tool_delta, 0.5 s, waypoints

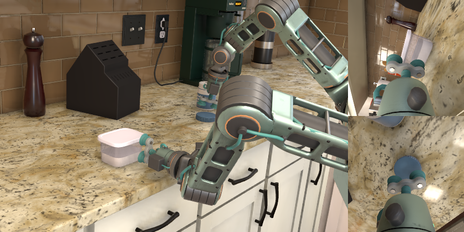R 154 448 1574, -16 98 13, 98 17 -8, 40. L -48 444 1116, -77 -5 64, -3 100 3, 40. Camera 1475, 2 30 95, 100 -7 0

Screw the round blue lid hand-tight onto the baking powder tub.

R501496539480488500460 L500500500500500500500
